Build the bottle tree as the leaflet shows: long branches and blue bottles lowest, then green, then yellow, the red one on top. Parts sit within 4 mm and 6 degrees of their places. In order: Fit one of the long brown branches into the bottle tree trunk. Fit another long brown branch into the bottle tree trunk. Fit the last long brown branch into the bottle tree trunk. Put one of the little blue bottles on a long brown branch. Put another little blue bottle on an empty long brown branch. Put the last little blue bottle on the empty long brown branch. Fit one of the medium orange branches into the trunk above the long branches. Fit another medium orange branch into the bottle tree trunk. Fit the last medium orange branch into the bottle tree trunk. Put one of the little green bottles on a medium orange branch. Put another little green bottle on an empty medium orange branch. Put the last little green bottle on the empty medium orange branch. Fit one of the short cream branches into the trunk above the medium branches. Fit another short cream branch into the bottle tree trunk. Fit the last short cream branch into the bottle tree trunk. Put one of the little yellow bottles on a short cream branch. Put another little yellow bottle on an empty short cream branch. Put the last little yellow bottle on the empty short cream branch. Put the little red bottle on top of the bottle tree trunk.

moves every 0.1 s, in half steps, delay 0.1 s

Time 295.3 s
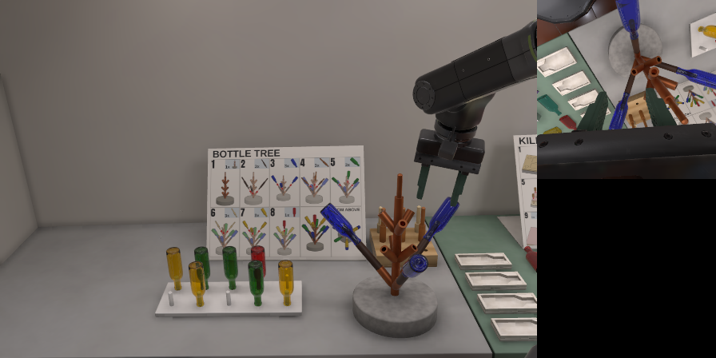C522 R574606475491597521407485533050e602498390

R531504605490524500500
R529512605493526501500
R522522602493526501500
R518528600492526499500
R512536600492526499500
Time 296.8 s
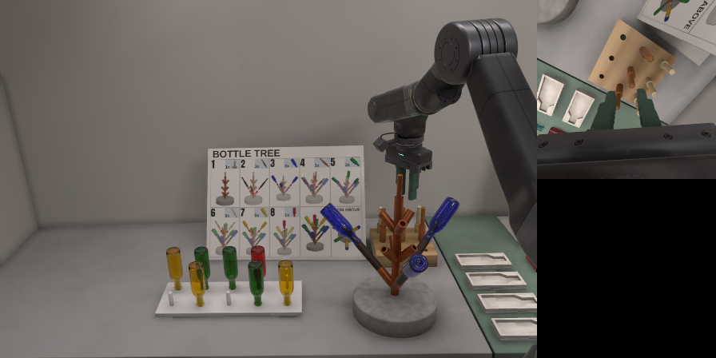C522 R581639551500600499447501585027e584536468

hold
hold
R500498497
hold
hold
R501496494
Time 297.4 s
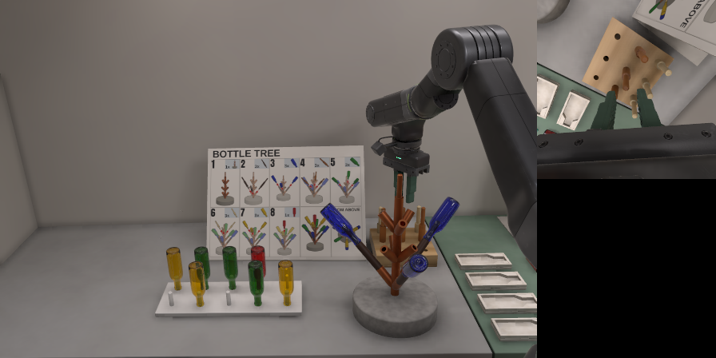C522 R580641553500600500447500585027e583539470

hold
hold
hold
R499518498
R498540497498502501500
R498556497
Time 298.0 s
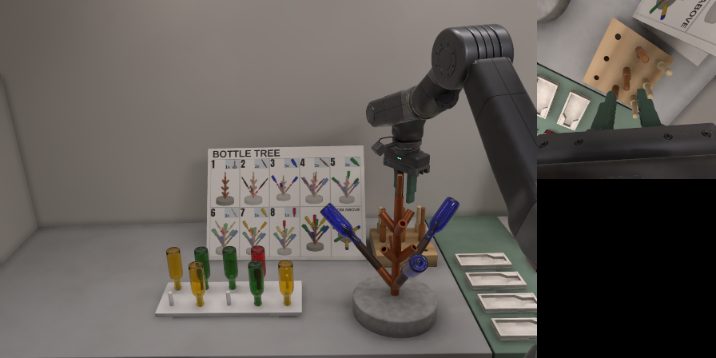C522 R580642552500600500447500585027e583539470

R500556497
R500552497
R500542497
R500524497
R500506497
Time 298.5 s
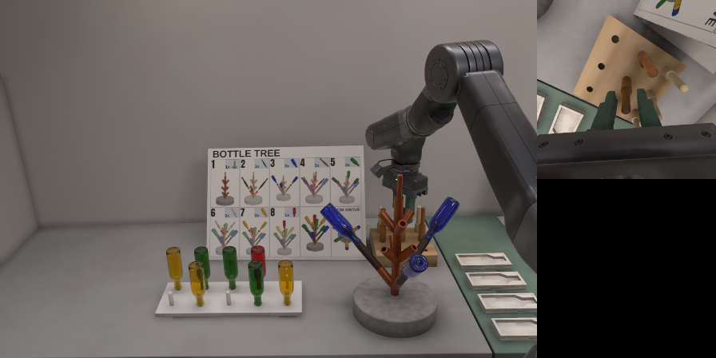C522 R580656552500600499448501585027e582546475

hold
R500498497500500500473
hold
hold
hold
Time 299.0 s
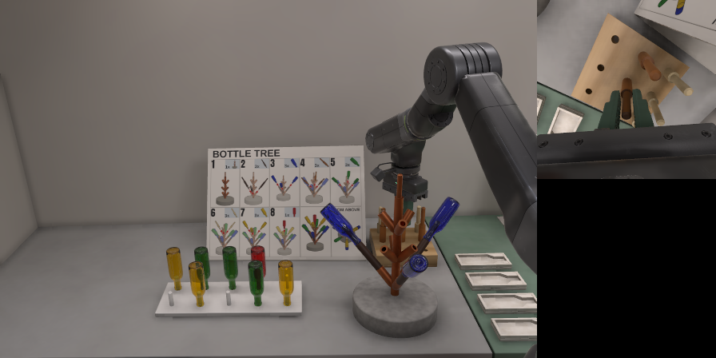C522 R580657552500600499448501585010e582547476

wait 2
R499494498
R499476498
R500458497
R500448497
R500450497
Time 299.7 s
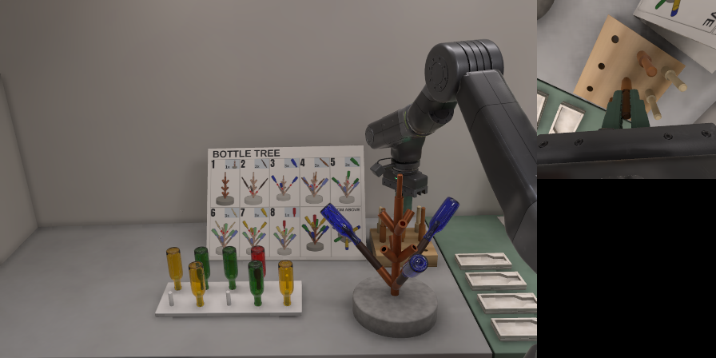C522 R580653552500600499448501585009e582544474

R500468497
hold
hold
hold
hold
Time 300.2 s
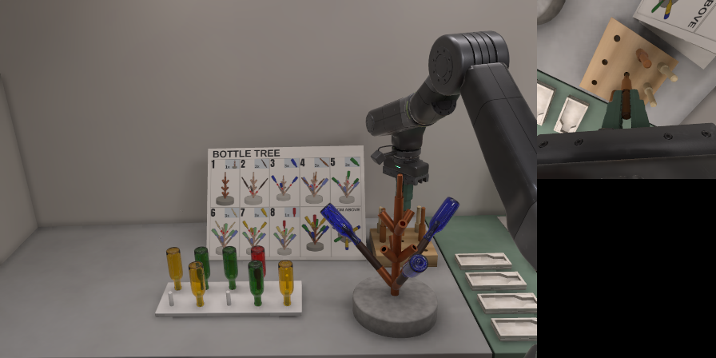C522 R580646552500600499448501585009e583542472

R500476480502500503500
R498454461505504506500
R499434437508510514500
R497432418512516521500
R499434407514518527500
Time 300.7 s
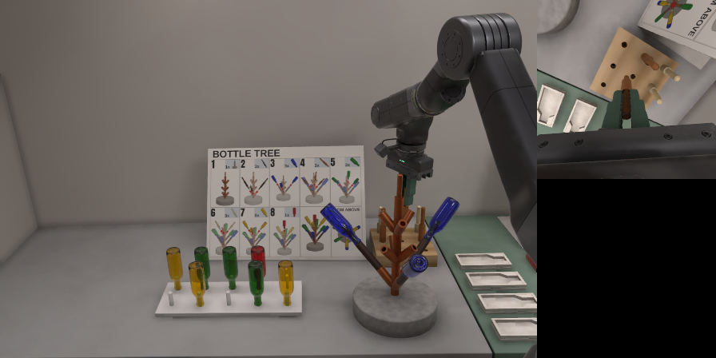C522 R580639545494600503451495587009e585531464

R499440402512518529500
R501446398511518530500
R503450396511518530500
R504456395511518530500
R505462392509516531500
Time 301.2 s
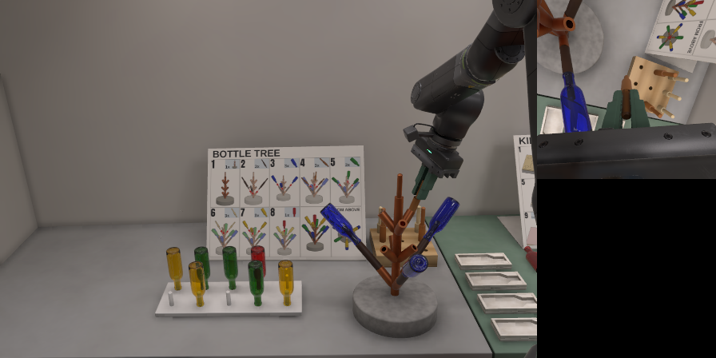C522 R580623519470594518471474592009e594509436

R508468390507516532500
R509474389506516531500
R509482389506514531500
R510490393505512529500
R509500411502508522500
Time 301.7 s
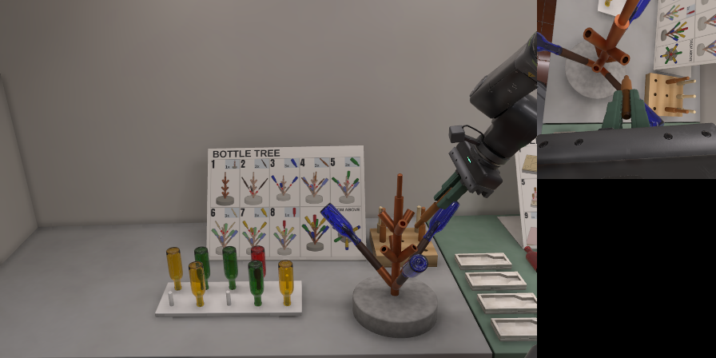C522 R582616490449580531495461592009e602500409

R506506437500502510500
R501506466500500503500
hold
hold
hold
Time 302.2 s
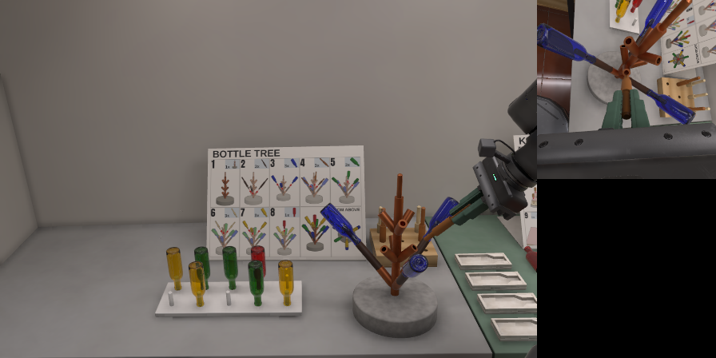C522 R584616476443574534503460591009e604498400

hold
hold
hold
R500502500
hold
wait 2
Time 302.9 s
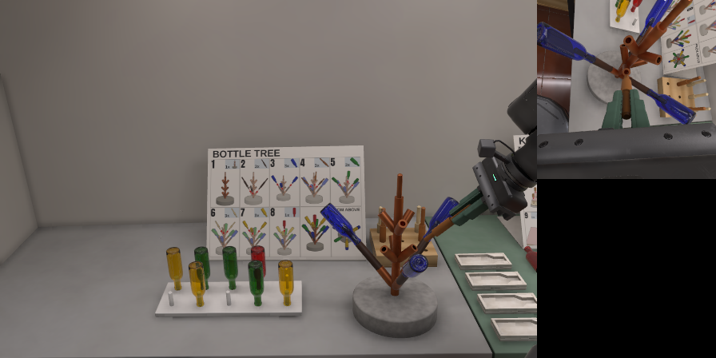C522 R584617476443574534503460592009e604498400

R489508506498498501504
R480518510498498504500
R479524512
R482522509
R483518508
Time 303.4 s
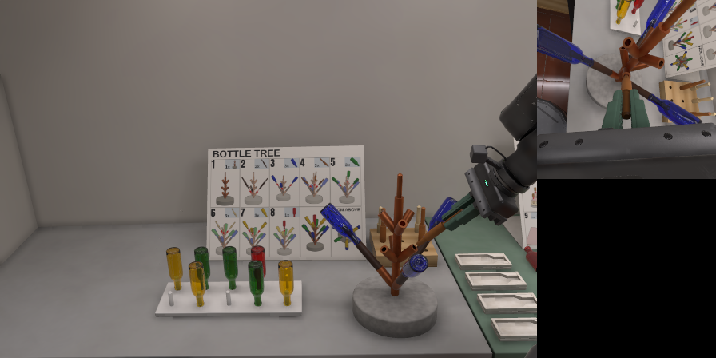C522 R581620478441574533502461592009e604499406

R485516507
R483518508
R482522509
R483520508
R488514504
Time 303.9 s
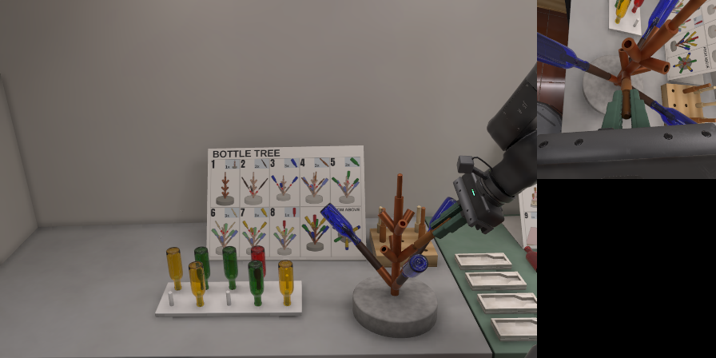C522 R576626481441574533503461592010e603501414

R494508502
R496504501
hold
hold
R497500500500500500500
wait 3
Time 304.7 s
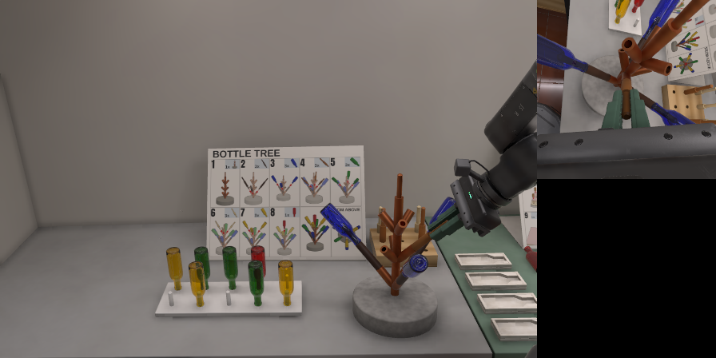C522 R576627481441574533502461592010e603501416

R499500498
hold
hold
hold
R499500498500500500518
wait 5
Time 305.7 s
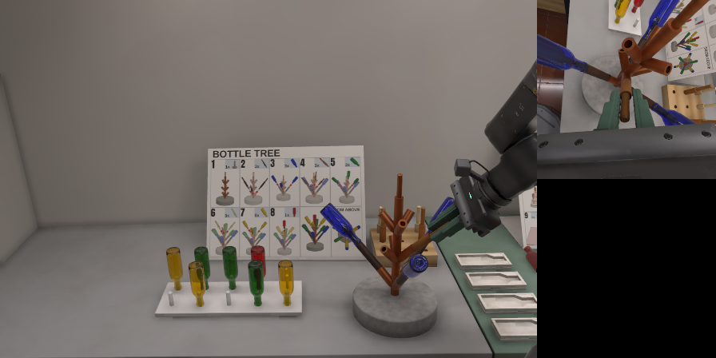C522 R576627481441573533503461592027e603501416

R503494498
R515478490
R529462482
R538452478
R543456484499500498500
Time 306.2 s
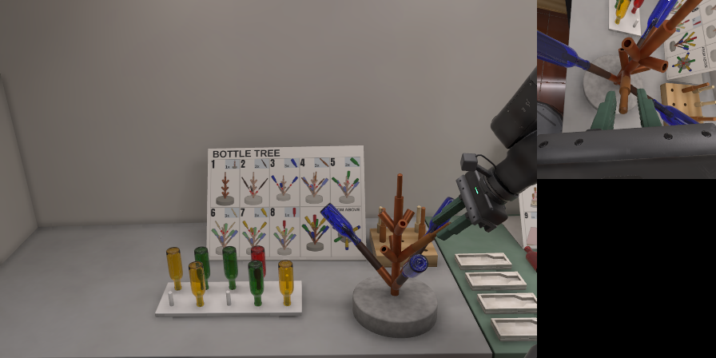C522 R579623479441573533503461592028e604500411

R552478505499502498500
R561502533494506499500
R571520559487512500500
R576528575483516501500
R571530584482518499500
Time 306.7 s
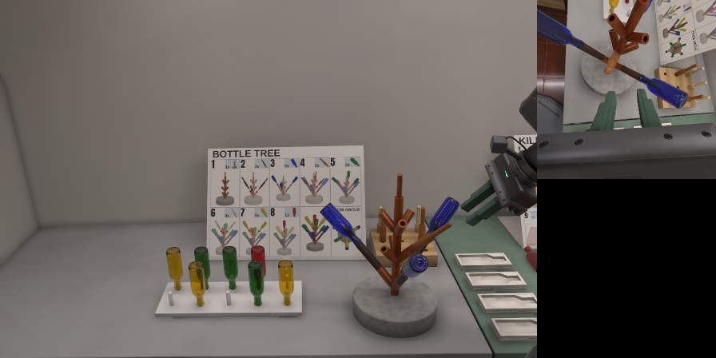C522 R594619484442575532507465593028e608500411

R561532592482520499500
R545532597482520499500
R534532603482522499500
R519532605483522498500
R504534606483522498500
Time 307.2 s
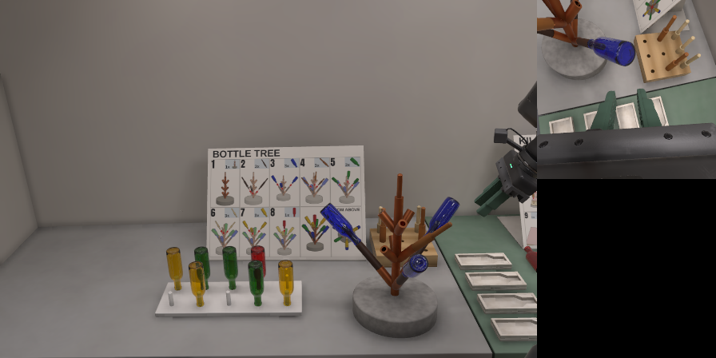C522 R609628509447580528524482596028e615510436

R487532607483522498500
R473532605485522497500
R456532600485520497500
R449532591488518497500
R452528568492514499500
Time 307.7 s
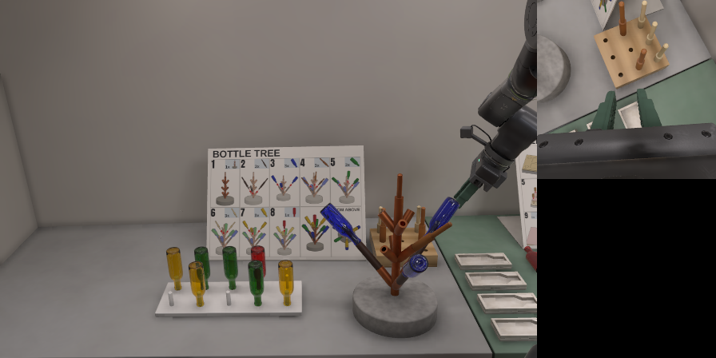C522 R606637538454586524541497591028e611524457

R460522544
R478512520
R492502503
hold
hold
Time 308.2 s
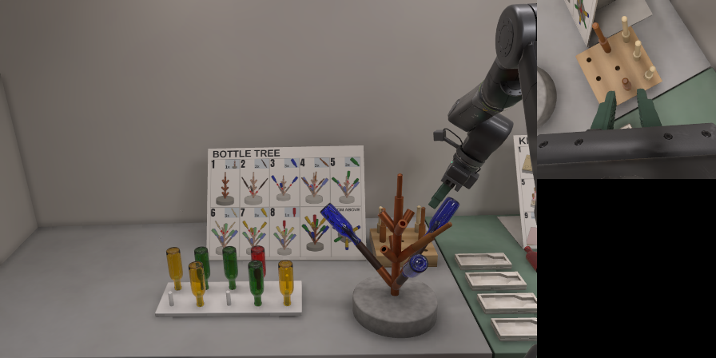C522 R598642549456587523547501588028e607531465

hold
hold
hold
R501496494
hold
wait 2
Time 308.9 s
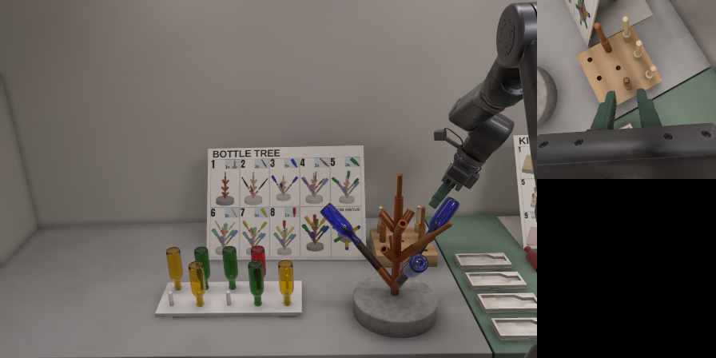C522 R598642548456587523547500588028e607530465

R492516503
R483534508501502502500
R477546510
R476544511
R477542510
R482536509
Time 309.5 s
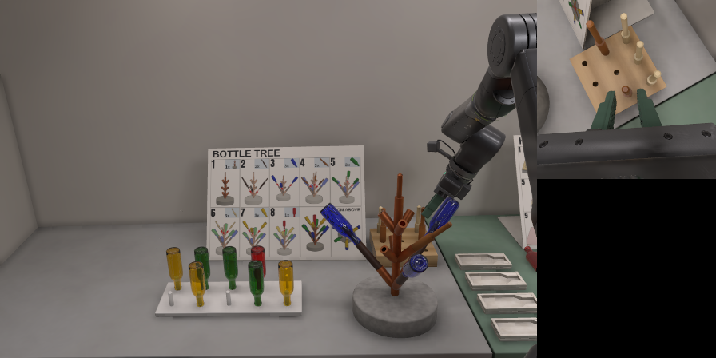C522 R594651551456586524548501588028e605536470

R490520503
hold
hold
R500498497502500499473
hold
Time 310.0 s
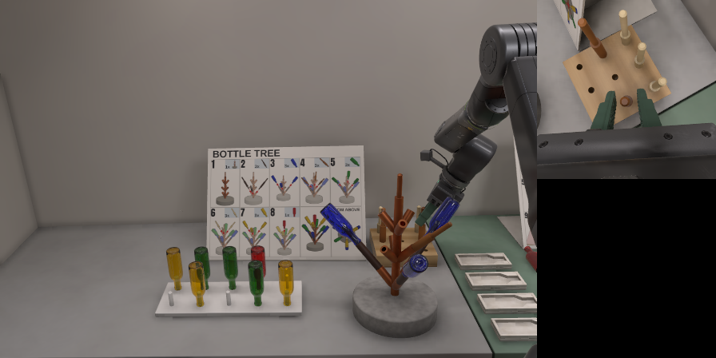C522 R591656552456586524548500588028e603539473

R499498498500500500500
hold
hold
hold
R500494497
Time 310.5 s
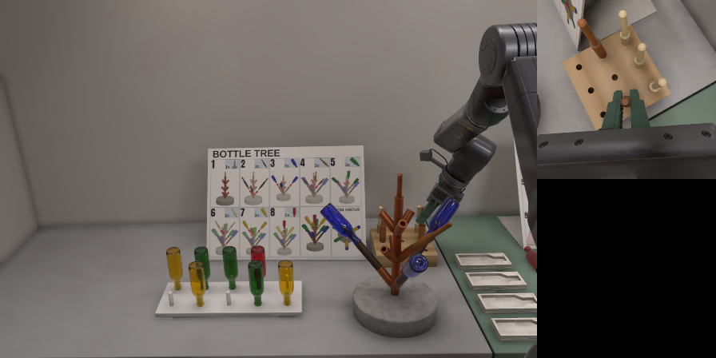C522 R591656552456587524548500588009e603539473

R500478497
R500458497
R500448497
R500450497
R500468497
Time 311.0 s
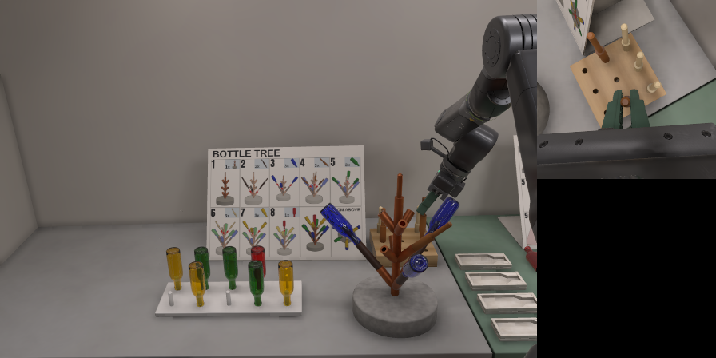C522 R591648552456587524548500588009e603535469

hold
hold
hold
R489480486496500501500
R477464474488500501500
R466454460478500502500
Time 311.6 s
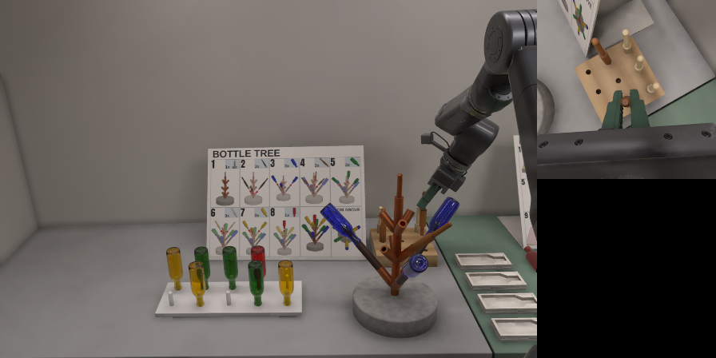C522 R590644551456587523548501588009e603533467

R460454452471500502500
R455452449467500503500
R452454446464500503500
R451456444463500501500
R451458444464500500500
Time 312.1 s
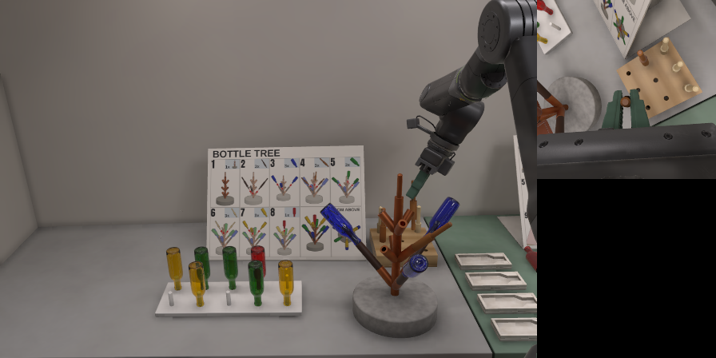C522 R579632539454589500548525584009e598528462

R448458444464500500500
R450460443463500498500
R450462443465500497500
R451466444468500497500
R456472450476500498500
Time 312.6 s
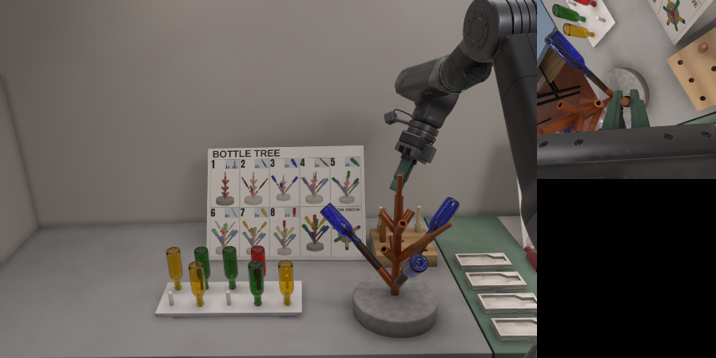C522 R566622525456585471549550571009e591526460

R466482460486500498500
R483490475
R495496491497500500500
R500498497
hold
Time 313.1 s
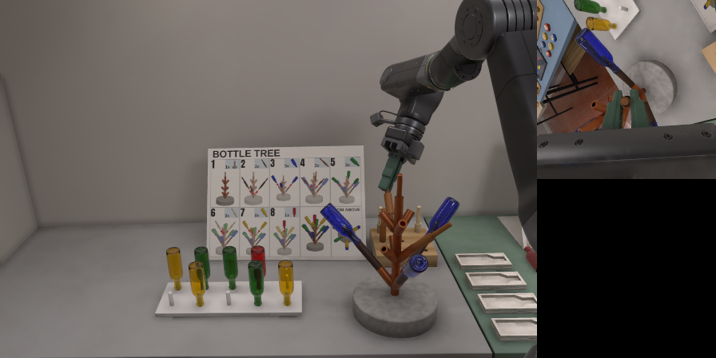C522 R559618517457581461550558565009e588525458

R499498496501500502504
R499506488
R498514481
R498518478
R500516480
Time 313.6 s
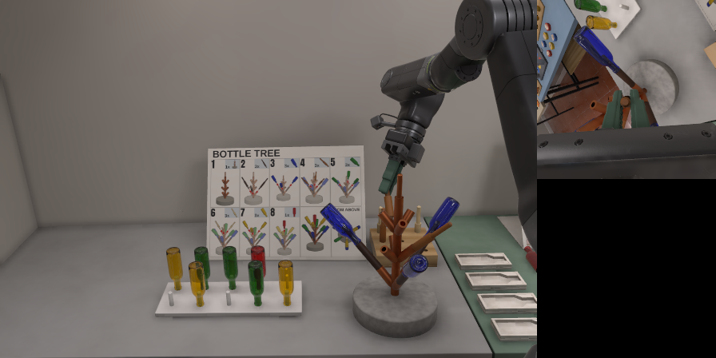C522 R559619515456581460549558564009e588525457

R499514483
R500514484502500499500
R501518482
R500520477
R500516480
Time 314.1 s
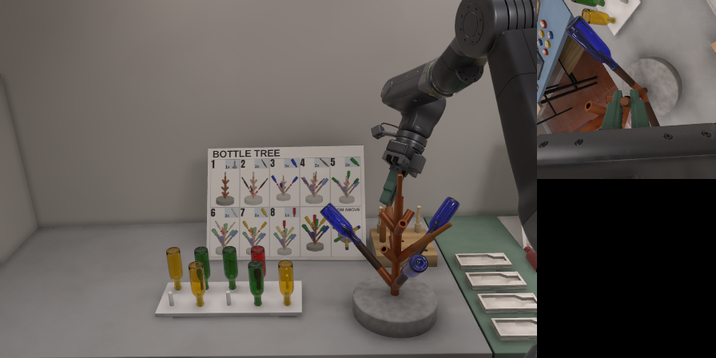C522 R559624511457581461550558565010e587524456

R500512484
hold
hold
hold
R500498497500500500500
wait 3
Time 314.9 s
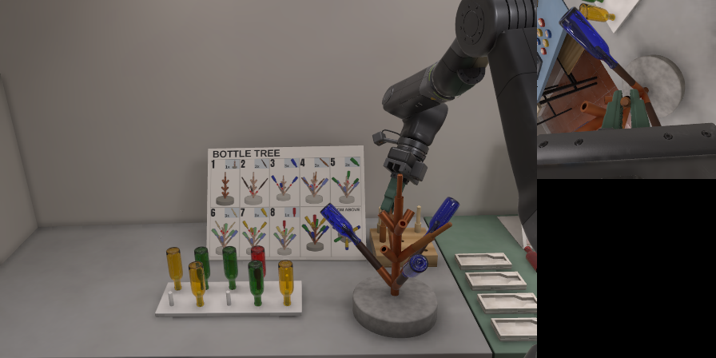C522 R559627508456581461550558565010e587523456

R500498497500500500518
hold
hold
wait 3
R503492500
R513474507
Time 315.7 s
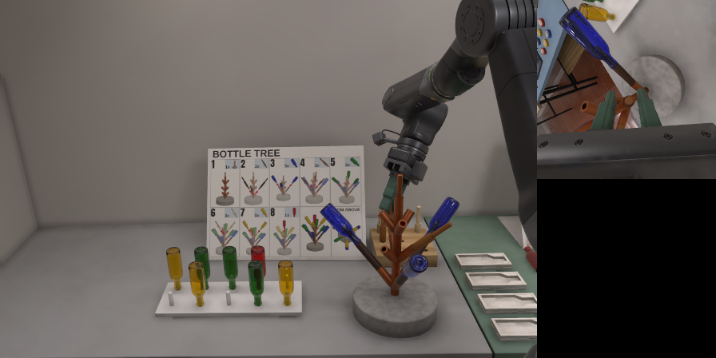C522 R559627508456581461550558565028e587523456

R522458516
R527450522
R522458528502498499500
R506478541508498494500
R496500554514496489500
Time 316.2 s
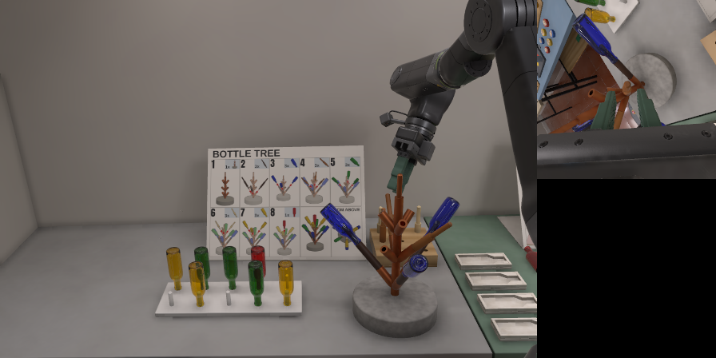C522 R564617515457582462550557566028e590522455

R492516565519492482500
R495528572526490477500
R499536574527490476500
R507542571527490476500
R510546568527490476500
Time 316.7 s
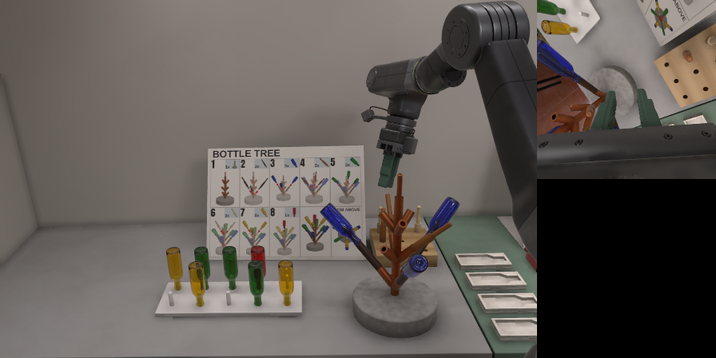C522 R563623534475594477552533579028e584529461

R512548564527490476500
R514552560526488475500
R516552553523490477500
R515546542516494482500
R513534526510496490500
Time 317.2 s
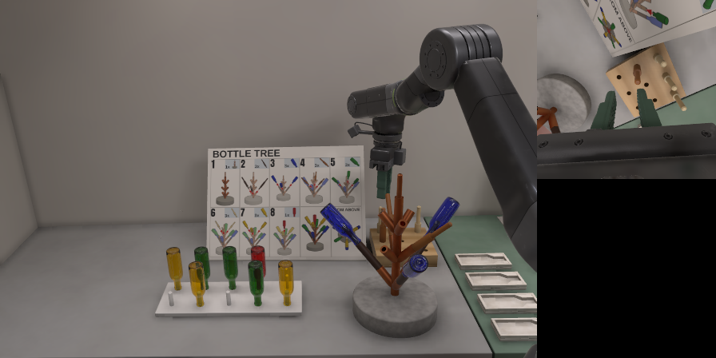C522 R567637550497600496548505587028e578538468

R506518511
hold
hold
R499518496503500500500
R498540494
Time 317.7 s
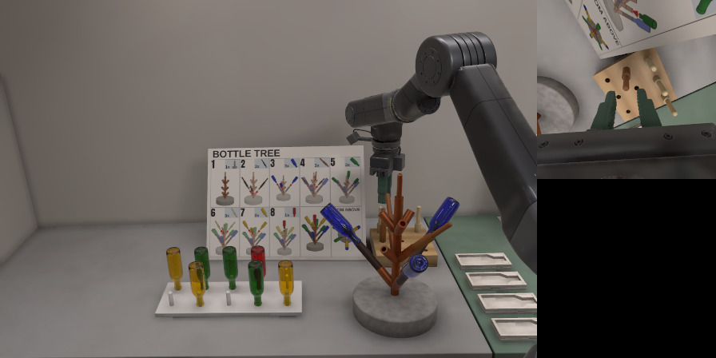C522 R568641553500600499547501588028e577541470

R498554494503500500500
R499556498
R500552497
R500544497
R500524497
